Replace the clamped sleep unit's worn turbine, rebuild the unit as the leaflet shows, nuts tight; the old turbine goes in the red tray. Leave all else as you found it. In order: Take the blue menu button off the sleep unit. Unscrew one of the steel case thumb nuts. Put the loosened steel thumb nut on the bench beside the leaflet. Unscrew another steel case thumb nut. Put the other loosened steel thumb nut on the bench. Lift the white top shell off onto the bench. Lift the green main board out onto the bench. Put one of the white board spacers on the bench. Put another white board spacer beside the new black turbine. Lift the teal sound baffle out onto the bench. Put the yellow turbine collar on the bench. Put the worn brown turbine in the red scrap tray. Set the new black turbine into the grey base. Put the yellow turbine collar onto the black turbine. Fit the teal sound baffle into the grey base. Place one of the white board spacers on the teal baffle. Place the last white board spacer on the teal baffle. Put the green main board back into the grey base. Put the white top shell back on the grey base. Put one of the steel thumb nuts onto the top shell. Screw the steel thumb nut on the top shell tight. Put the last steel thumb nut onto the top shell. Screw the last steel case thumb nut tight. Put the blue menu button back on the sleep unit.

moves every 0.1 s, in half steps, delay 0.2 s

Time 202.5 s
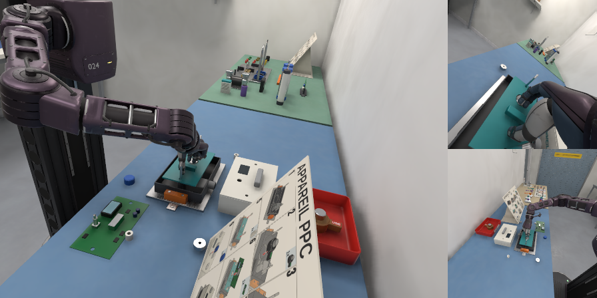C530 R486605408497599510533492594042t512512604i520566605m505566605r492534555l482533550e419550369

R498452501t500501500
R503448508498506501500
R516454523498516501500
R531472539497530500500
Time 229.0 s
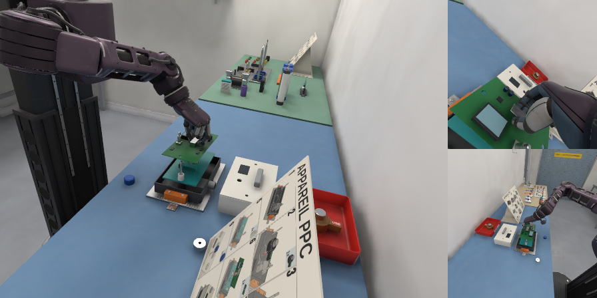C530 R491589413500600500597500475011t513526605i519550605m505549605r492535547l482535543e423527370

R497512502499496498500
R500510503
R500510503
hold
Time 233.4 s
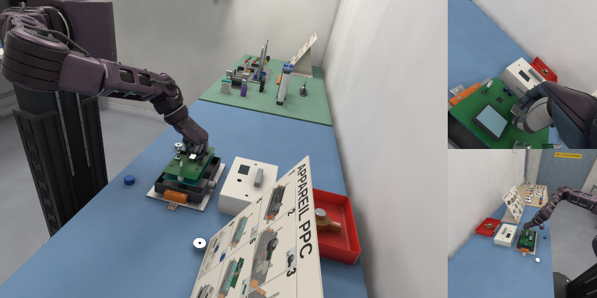C530 R490601413498600503598503479011t513526605i519550605m505549605r491536547l482535543e424534370

Rt500505499i500498500m500497499
Rt500499500i500501500m500501500
Rt500497500i499503500m500503500
Rt500495500i500505500m500505500
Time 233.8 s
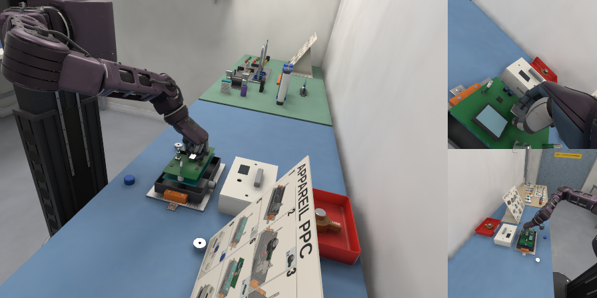C530 R490601413498600503598503479012t513526605i520551605m505550605r491536547l482535543e424534370

Rt500486499i500516500m500516500r500499504l500499503
Rt500488499i501512500m500514500r500499503
Rt500492499r500498506l501498505
Rt500498500i500502500m500505500r500500503l500499502
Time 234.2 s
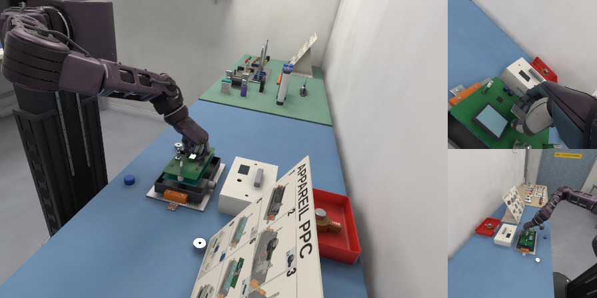C530 R490601413498600503598503479031t513517605i520561605m505560605r491535549l481534544e424534370

Rr500501503
Rm500500501r500500502l500500501
Rm500499500r500500502l501500502
R500496503
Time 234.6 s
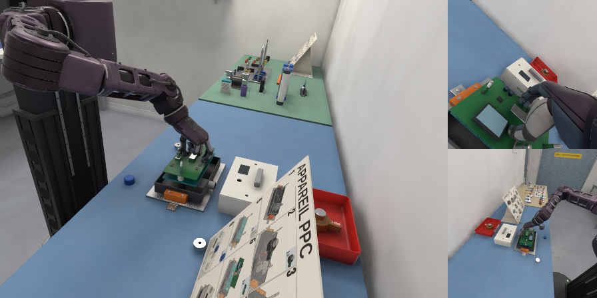C530 R490601413498600503598503479041t513512604i520565605m505567605r491535553l481533547e424534370

R500486503r500500501
R501476502r500499501l500500501
R510468500l500500501
R523466497
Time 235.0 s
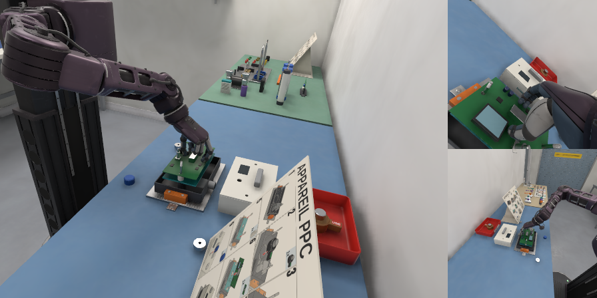C530 R490599413498600503598503479041t513512604i520565605m505566605r491535555l482533549e424533370

R550470489
R575478482497502500500
R591486477e544492534
R600492475498504497500e549496540
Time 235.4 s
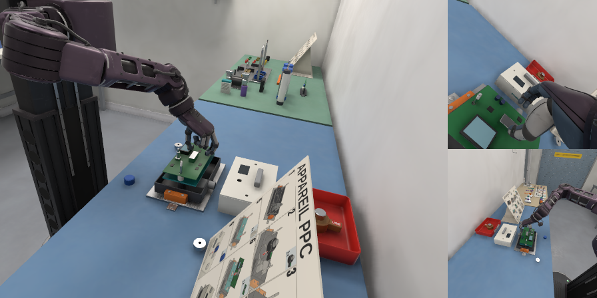C530 R497593411498600503598503479041t513512604i520565605m505566605r491534555l482533550e427530372

R601496474
R600500475498504497500
R597506475498504497500
R588512477498504497500
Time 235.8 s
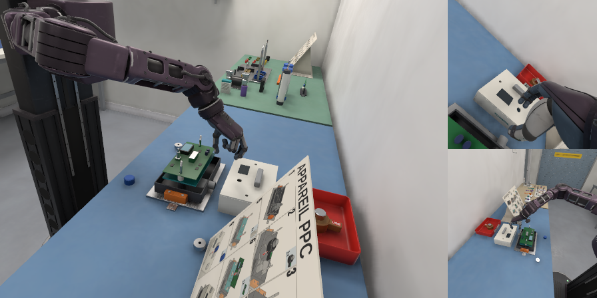C530 R517592406498600502597502476041t513512604i520565605m505566605r491534555l482533550e438531381

R568518483498502497500
R544520491
R522516496
R509508498
